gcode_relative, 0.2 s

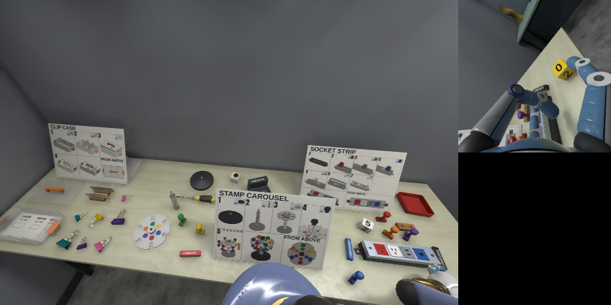R 243 -568 122, 24 -94 -25, -6 24 -97, 89, tips 0 26 96, 57 33 147, -57 33 147. Base. Camera 22 160 822, 72 8 -68, 11 -99 0

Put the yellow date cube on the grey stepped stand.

G91 G1 X-10.8 Y-22.1 Z-29.2 A0.0 B0.0 C0.0 S88.6
M100 (thumb) 0.0 1.0 0.3
